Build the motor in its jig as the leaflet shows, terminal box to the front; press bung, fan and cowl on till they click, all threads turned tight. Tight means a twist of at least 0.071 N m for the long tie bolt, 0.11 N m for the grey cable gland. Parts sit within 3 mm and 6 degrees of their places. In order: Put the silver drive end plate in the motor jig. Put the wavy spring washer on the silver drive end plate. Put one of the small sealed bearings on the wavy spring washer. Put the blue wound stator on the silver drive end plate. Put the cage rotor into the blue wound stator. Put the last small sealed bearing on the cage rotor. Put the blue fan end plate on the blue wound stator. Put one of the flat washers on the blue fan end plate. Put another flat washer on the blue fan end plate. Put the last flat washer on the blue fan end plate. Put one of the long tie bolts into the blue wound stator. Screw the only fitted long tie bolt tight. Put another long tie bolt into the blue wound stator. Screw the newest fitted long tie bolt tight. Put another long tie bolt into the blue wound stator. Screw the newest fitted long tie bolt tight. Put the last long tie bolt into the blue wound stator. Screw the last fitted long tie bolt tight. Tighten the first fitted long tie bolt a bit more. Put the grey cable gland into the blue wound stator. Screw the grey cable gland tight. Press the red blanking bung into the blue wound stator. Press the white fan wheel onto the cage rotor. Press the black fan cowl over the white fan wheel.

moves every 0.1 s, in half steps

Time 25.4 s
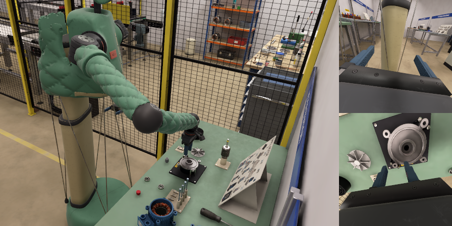C528 R541734570501600500453500412046e487625471 L395758717449496414414511551110e367653799

R475522622e565536578
R474522618e562536581
R476520606
R479522586
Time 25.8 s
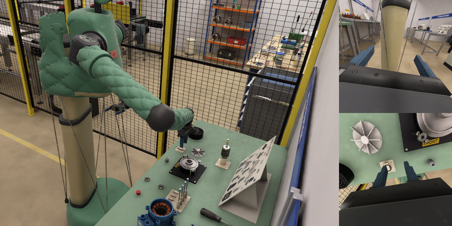C528 R537739595500600500452500412046e498632486 L396758717449496414415511551110e367653799

R484520562
R490518539
R494510519
hold
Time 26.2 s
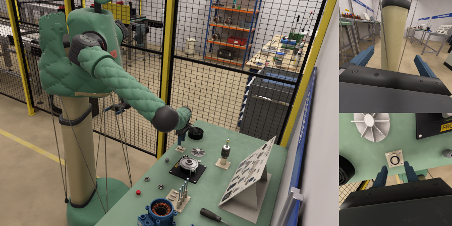C528 R535743605500600500452500412046e502637494 L395758717449496414415511551110e367653799

R499498497
R499498497
R498500499
R500512500
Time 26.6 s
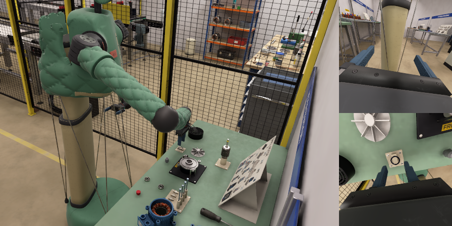C528 R535744605500600500452500412046e502638494 L395758717449496414414511551110e367653799

R500526500
R500536500
R497538501
R498534499
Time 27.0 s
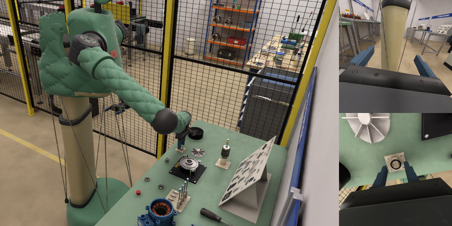C528 R535752605500600500452500412046e502642496 L395758717449496414414511551110e367653799

R499524497
R499510497
R496502499500500500460
R498498499500500500460
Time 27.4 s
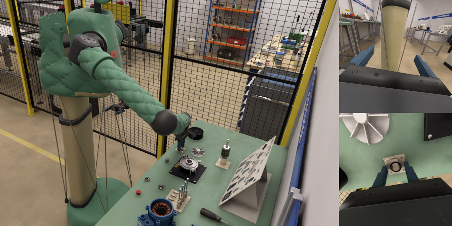C528 R535754605500600500453500412042e501644497 L395758717449496414415511551110e367653799

R498498499500500500460
R498496499500500500469
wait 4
R499498497
hold
hold
hold
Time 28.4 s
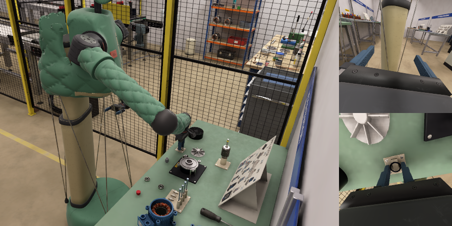C528 R535754605500600500453500412030e501643497 L395758717449496414415511551110e367653799

R498472493
R500446481
R508430450
R515430416
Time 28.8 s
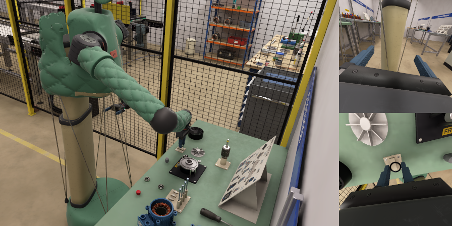C528 R536745601500600500453500412030e500638491 L395758717449496414415511551110e367653799

R517442390
R521454378e454444422
R521466376e451448430
R521472376
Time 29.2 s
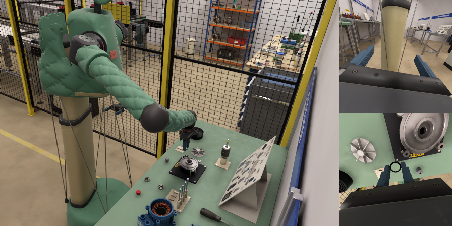C528 R540736576500600500453500412030e490626474 L395758717449497414414511551110e367653799

R520482387
R516496404
R511508432
R505516458
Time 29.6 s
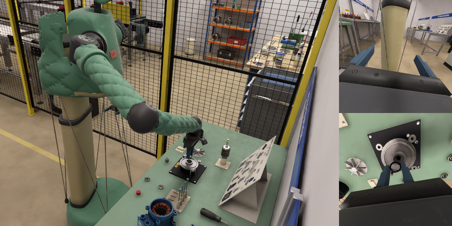C528 R544734556500600500453500412030e480621465 L395758717449496414414511551110e367653799

R502514482
hold
hold
hold
